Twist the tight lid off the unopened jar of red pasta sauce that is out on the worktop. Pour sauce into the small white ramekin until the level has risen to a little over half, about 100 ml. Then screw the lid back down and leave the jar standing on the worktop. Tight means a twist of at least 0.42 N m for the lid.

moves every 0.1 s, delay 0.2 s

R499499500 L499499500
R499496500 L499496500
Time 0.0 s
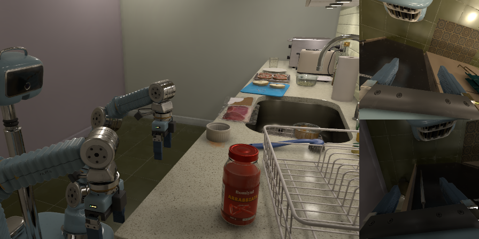C519 R455621387500600500528500596094e382594387 L483615485500600500527500596094e424594521

R499489500e501491500 L499489500e501491499
R499480501e501482500 L499480501e501482499
R499473501e502476500 L499473501e501476499
R499470500e503476501 L499470500e503477497
R500473500e502477501 L500473500e502477498
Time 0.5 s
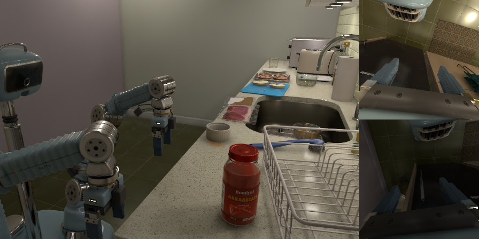C519 R455616387500600500528500596094e382591387 L483610485499600500527500596094e424591521

R500476500e500477500 L500477500e501477500
R499483500e498477499 L499483501e498477503
Re498486499 L499490500e498486503
hold
hold
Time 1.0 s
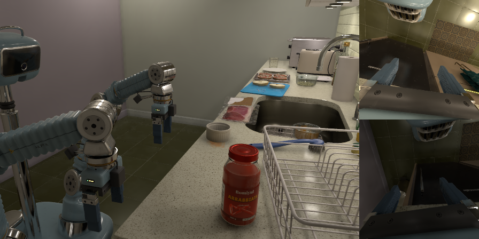C519 R455605387500600500528500596094e382578387 L483598485499600500527500596094e424578521

hold
hold
R502496502501502498500
R504495504502505496500
R509492507505510494500
R512489509507515492500
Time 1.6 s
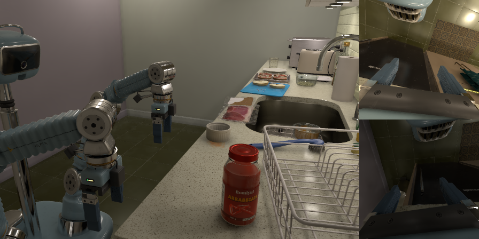C519 R456605387501600501529499596094e382578387 L483599484499600500527500596094e424578521

R518485512511521489500
R521481514514525487500
R525477515518530486500
R528474515521532487500
R529473512523533487500
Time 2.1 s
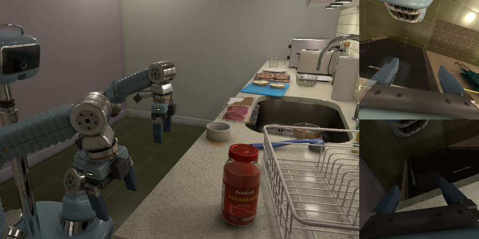C519 R464599393520597514556477580094e381578387 L483598484499600500527500596094e424578521

R530473510525533488500
R529473506526532490500
R530474503528532491500
R529476499529531491500
R529478496530531492500
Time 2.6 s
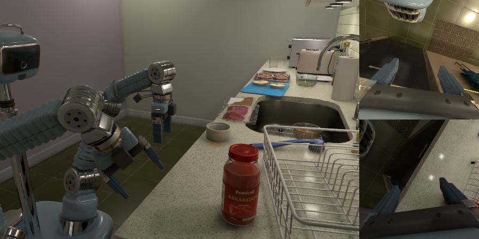C519 R479587397551581530578442523094e380578386 L483598485499600500527500596094e424578521

R529480491530529493500
R529483487531528493500
R528485483533527493500
R527488479534526493500
R526490475534526493500
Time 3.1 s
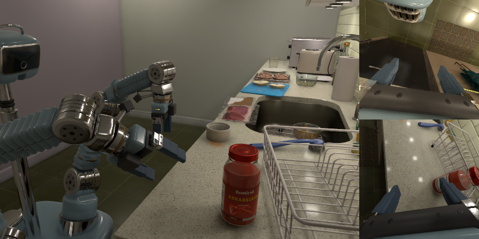C519 R494577393576556533564439454094e377578384 L484598484499600500527500596094e424578521

R524492472534525493500
R521494471532522493500
R518497471530519494500
R514498474525516495500
R510499479520513495500
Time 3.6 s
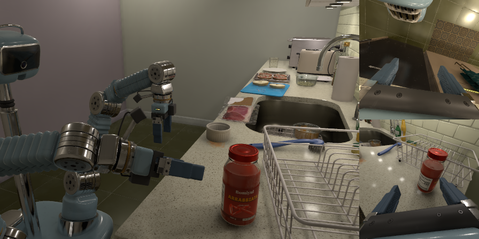C519 R506574380593529522530474408094e376578383 L483598484499600500527500596094e424578521

R506499485514509496500
R503499490509506497500
hold
R500498499
hold
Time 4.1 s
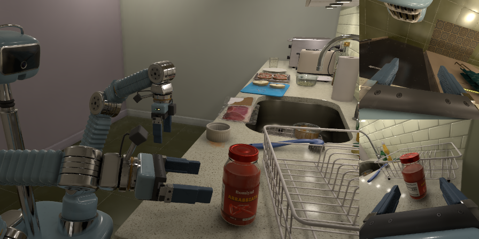C519 R510574371598518512512500401094e376578382 L483598484499600500527500596094e424578521

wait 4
R498497502
R498496502
hold
hold
hold
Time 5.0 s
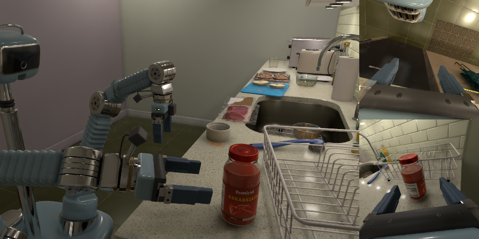C519 R510573372598518512512500401094e376578383 L483598484499600500527500596094e424578521

R502500503
R507501506
R515503511
R521504513
R528505515
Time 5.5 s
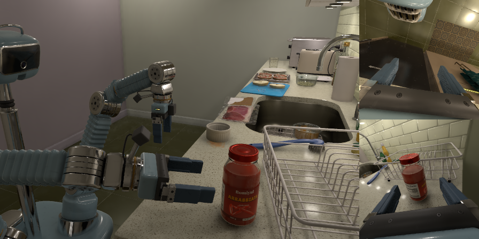C519 R512574373598518512512500401094e377578383 L483598484499600500527500596094e424578521

R533505514
R536506512
R536506508
R530504506
R523502504
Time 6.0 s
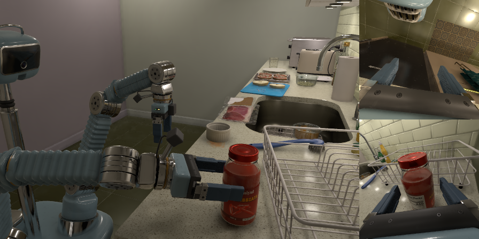C519 R529578379598518512512500401094e394581385 L484598484500600500527500596094e424578521

R515500503
R508499501
R503499501
hold
hold
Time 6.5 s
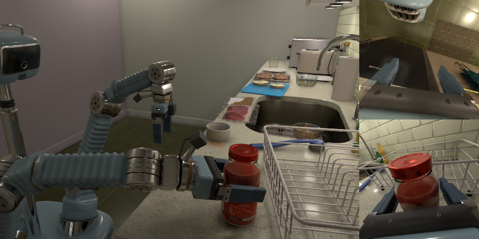C519 R537579380598518512512500401094e402584386 L483598485499600500527500596094e424578521

R499498500500499500460
R499498500500499500460
R499498500500500500460
R499499500500500500460
R498499500500500500490
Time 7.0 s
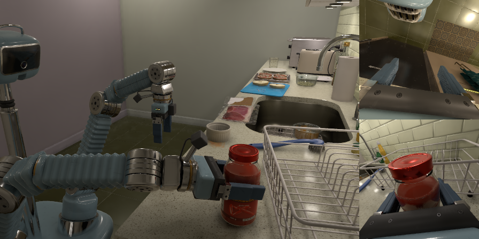C519 R537579380598518513513500401079e402584386 L483598485499600500527500596094e424578521

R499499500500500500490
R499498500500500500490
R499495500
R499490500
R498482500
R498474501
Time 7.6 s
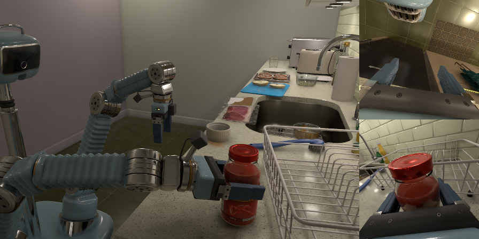C519 R537579380598518513513500401079e403584386 L484599484499600500527500596094e424578521

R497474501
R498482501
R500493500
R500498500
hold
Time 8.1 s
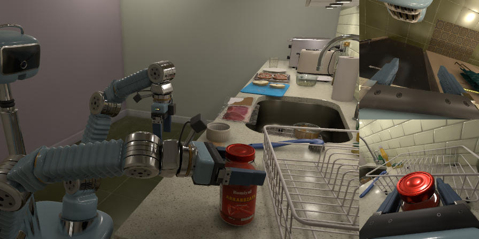C519 R537570380598518513513500401080e405585389 L483598485500600500527500596094e424578521

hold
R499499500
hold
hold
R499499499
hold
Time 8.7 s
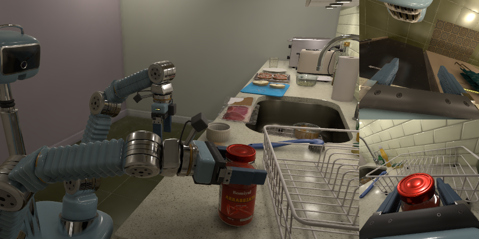C519 R537570380598518513513500401080e405585389 L483598485499600500527500596094e424578521

hold
hold
R499499500500500500515
hold
R499499500
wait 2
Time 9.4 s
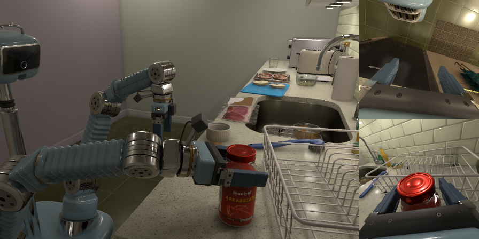C519 R537571380598518513513500401094e405585389 L484598484499600500527500596094e424578521

R499498500
R499499500
R499501500
R498503500
R497508500
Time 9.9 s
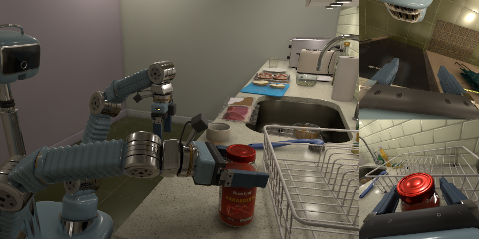C519 R537571380598518513513500401094e405585388 L484598485499600500527500596094e424578521

R496511499500501499500
R496514500
R496513500
R497511500
R498507499
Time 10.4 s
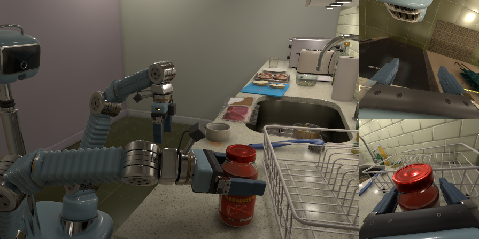C519 R536576380598517512512500401094e401584387 L483598485499600500527500596094e424578521

R498502500
hold
hold
R499498500500500500460
R499499500500500500460
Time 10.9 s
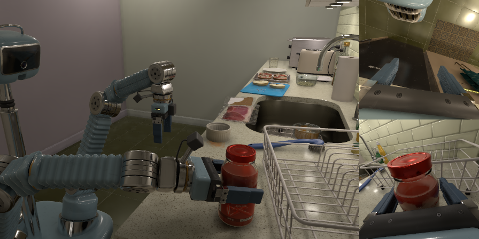C519 R535579379598517512512500401094e400583386 L483598485499600500527500596094e424578521

R499499500500500500460
R499499500500500500460
R499499500500500500490
R499499500500500500490
R499498500500500500490
R499495500
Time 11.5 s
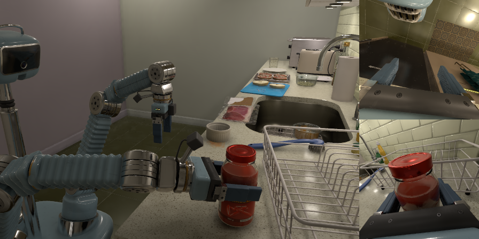C519 R535579379598517512512500401079e400583386 L483598485499600500527500596094e424578521

R499490500
R499482501
R498474501
R498476501
R498481500
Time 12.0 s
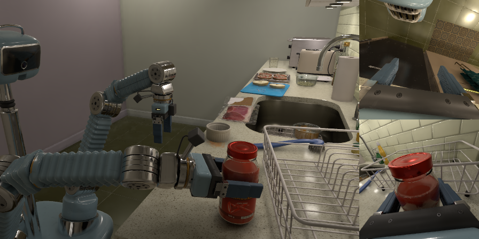C519 R536575379598518512512500401079e402584387 L484598484499600500527500596094e424578521

hold
R498493500
hold
hold
hold
hold
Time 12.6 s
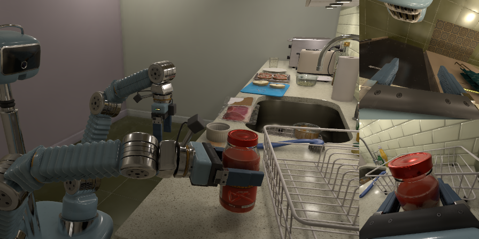C519 R535570379598517512512500401079e403584388 L484598484499600500527500596094e424578521

R498496501
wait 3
R494497504500499500500 L499499501500500500486
R488496507500498500500
R479494513500495500500
R471494518500493500500
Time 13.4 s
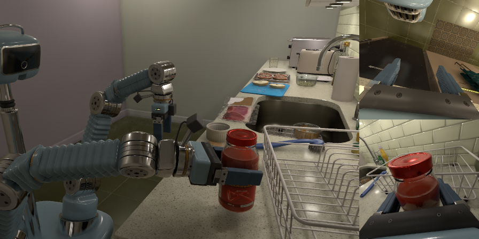C519 R534570381598517513513500401079e401583388 L484599485499600500527500596080e424578521

R461493525500491500500
R452492530500489500500
R447491534500487500500
R446493534500486500500
R445495536500486500500 L498499498500504500500
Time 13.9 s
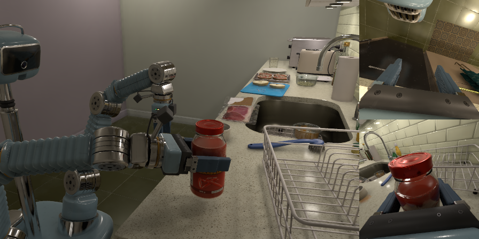C519 R517568391595517526526500403079e387579386 L483599485499600500527500596080e424578521

R444497536500485501500 L496499495500509499500
R445501536500485501500 L494500491500517499500
R446506536500484500500 L492501487500525500500
R449513536500483500500 L490501482500534500500
R450520535500482500500 L488502478500541500500
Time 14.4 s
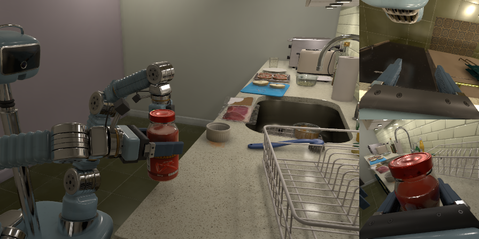C519 R489569410585517550550500414079e361578383 L482599481500600500547500588080e424578521

R455529533500482500500 L486502476499545500500
R459536531500482500500 L486502475499547500500
R466543527499482501500 L486501475500548500500
R470548525499482501500 L485501475500548500500
R476552521500483500500 L485500475500548500500
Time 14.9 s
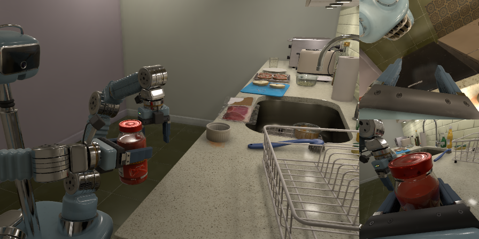C519 R468584427567517572573500432079e349581381 L475600470500600500595500532080e424578519

R480555520500484500500 L486500475499547500500
R484556517500485501500 L486500475500548500500
R486553515500486501500 L486500475500547500500
R488547512500487500500 L485499475500548500500
R491538510499490500500 L485499475499548500500
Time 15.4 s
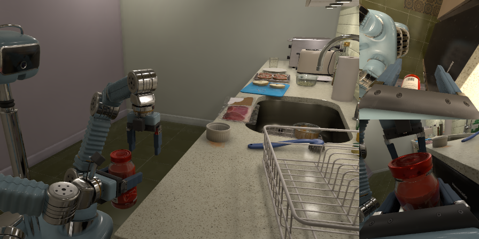C519 R460609435548517586587500451079e353580380 L469601459499600501592501460080e425578515

R494525507499493500500 L485499476499548500500
R496515505500496500500 L486499476499548500500
R497506502500498500500 L486499475500548500500
L486499475500547500500
L485499476500546500500
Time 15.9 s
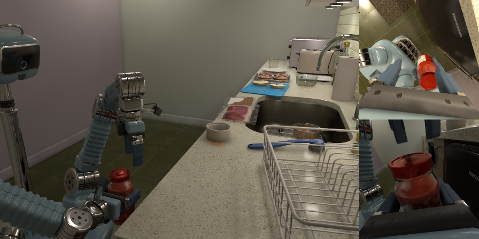C519 R457624439536517592593500464079e364578382 L461601445500600500525500403080e429579508

L486499477499545500500
L488499480499539500500
L491499484500532500500
L493499489500522499500
L495499493500514500500
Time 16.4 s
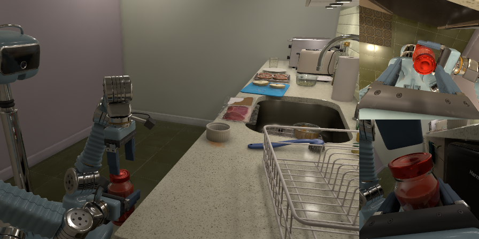C519 R457624439536517592593500464079e364578382 L456601435499600500462500408080e431581501

L497498497499507500500
hold
hold
hold
hold
hold
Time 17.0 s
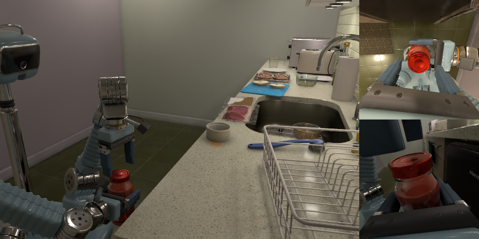C519 R457624439536517592593500464079e364578382 L454601432500600500446500416080e432582498

R500498501 L499498502
hold
R500498501
L499498501
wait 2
L499501501
L499504501
L499508501
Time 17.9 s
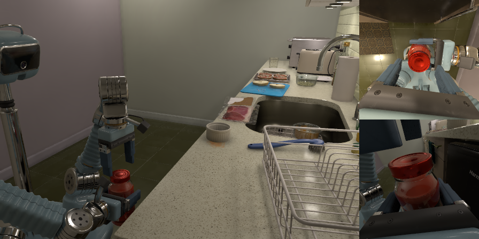C519 R457624439536517592593500464079e364578382 L454601433500600500446500416080e432582499

L499511501
L499513501
L499513501
L499510501
L499506501500500500460
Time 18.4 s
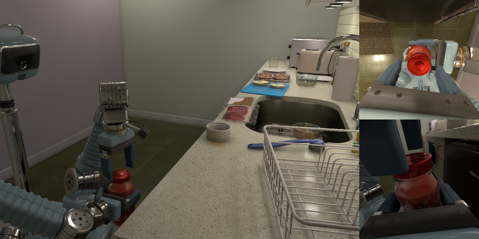C519 R457625439536517592593500464079e364578382 L454606433500600500446500416080e432581501

L499501501500500500460
L499499500500500499460
L499499500500500499460
L499499500500500500490
L499499501500500500490
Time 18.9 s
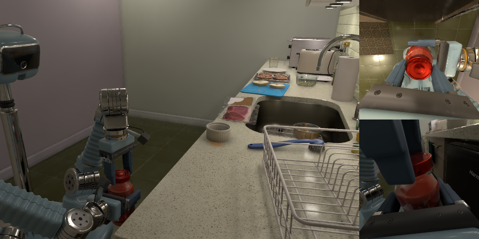C519 R457624439536517592593500464079e364578382 L454609433500600500446500416059e432581503

L499498501500500500490
L499498501
hold
L499499500500496500500
L499499500500492500500
L499498501499485500500
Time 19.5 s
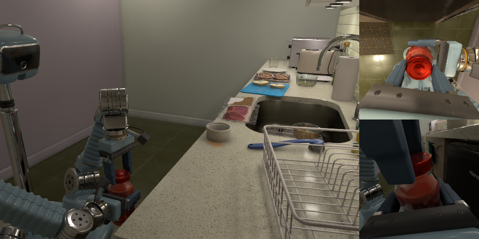C519 R457624439536517592593500464079e364578382 L454609433500600501446500416059e432581503

L499498501499479500500
L499498501500472500500
L499498500500465500500
L499498500500457500500
L499497501500450500500
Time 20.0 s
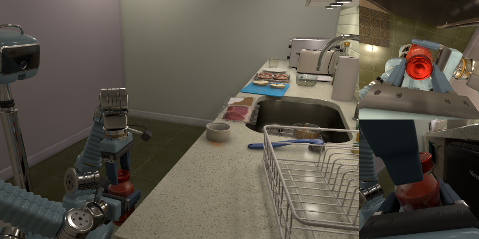C519 R457624439536517592593500464079e364578382 L454609433500600500471500404059e431581503

L499497501500446500500
L499498501500445500500
L499498501500443500500
L499498501500444500500
L499497501500444500500
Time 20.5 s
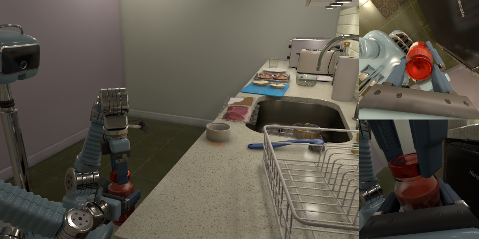C519 R457624439536517592593500464079e364578382 L454609432500600500552500414059e428579502

L499497501500443500500
L499498501500443500500
L499498501500443500500
L499498501500444501500
R500498500500500501500 L498498501500444501500
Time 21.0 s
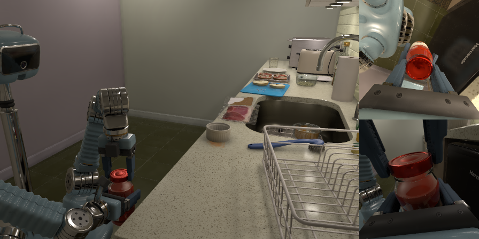C519 R457624439536517592593499464079e364578382 L454609432500600500600500503059e424578501

L498498501500444500500
L498497501500444500500
L498497501500444501500
L498497501500443501500
R500498501 L498498501500444500500
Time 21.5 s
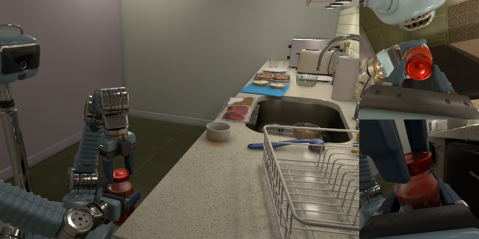C519 R457624439536517592593499464079e364578382 L454609432500600500555500584059e422577500

L498498501500444500500
L498498501499444500500
L498497501499444500500
L498497500499443500500
L498497500500444500500
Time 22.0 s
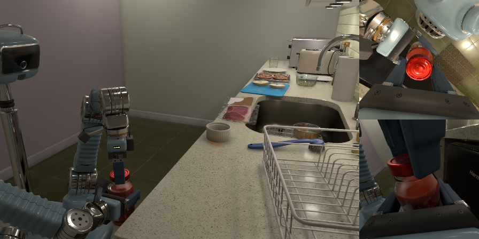C519 R457624439536517592593500464079e364578382 L454609433500600500463500593059e419577500

L498496500500443500500
L498495500499445500500
L498495501499450500500
L499497501500458500500
L499498500500470500500
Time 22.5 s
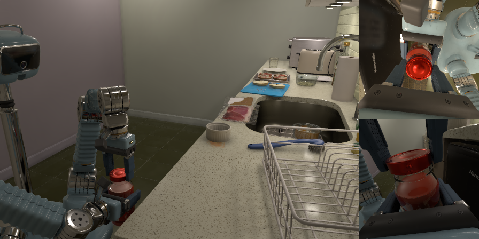C519 R457625439536517592593500464079e364578382 L454608433500600500406500533059e417576498

L499499500500480500500
L499499501500489500500
hold
L499498501
hold
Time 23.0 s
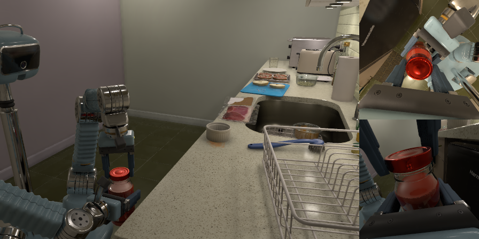C519 R457625439536517592593500464079e364578382 L454607433500600500401500484059e416576497

hold
L499495500499500500500
L498491502
L498486509
L498484519
L497487534
